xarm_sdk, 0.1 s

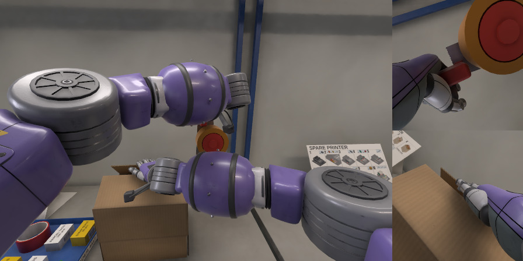R 597 237 233, 33 26 -91, 71 56 42, 29, tips 55 104 74, 27 144 97, 5 153 102, -18 145 98. L 701 121 460, 28 90 -34, -95 30 2, 0, tips 15 -34 124, 18 -35 94, 6 -37 67, -10 -35 61. Base. Head 8 14. Camera 179 13 546, 96 14 -25, 15 -99 0
right.set_servo_cartesian([596.8, 237.2, 232.8, 155.2, 0.1, 128.1])
right.set_gripper_position(261)
right.move_thumb(55.4, 104.3, 74.0)
right.move_index(26.8, 144.0, 96.5)
right.move_middle(4.6, 153.5, 101.7)
right.move_ring(-17.6, 145.2, 97.6)
left.set_servo_cartesian([701.1, 120.9, 460.4, 175.9, 70.3, -111.5])
left.set_gripper_position(0)
left.move_thumb(14.9, -34.1, 124.4)
left.move_index(18.3, -35.1, 94.0)
left.move_middle(5.7, -36.9, 67.0)
left.move_ring(-9.6, -34.9, 61.1)
base.move(0.0, 0.0, 0.0)
head.move(8.4, 14.4)

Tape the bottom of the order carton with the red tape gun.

right.set_servo_cartesian([598.1, 236.3, 199.7, 154.8, 0.1, 128.0])
right.set_gripper_position(262)
right.move_thumb(55.8, 104.2, 73.8)
right.move_index(26.9, 144.3, 95.7)
right.move_middle(4.5, 153.3, 102.2)
right.move_ring(-17.6, 145.3, 96.9)
left.set_servo_cartesian([700.7, 120.5, 461.2, 175.5, 70.0, -111.9])
left.move_thumb(17.8, -49.8, 120.9)
left.move_index(16.1, -26.8, 84.9)
left.move_middle(6.1, -40.3, 61.7)
left.move_ring(-9.7, -38.2, 56.2)
base.move(0.1, 0.2, 0.0)
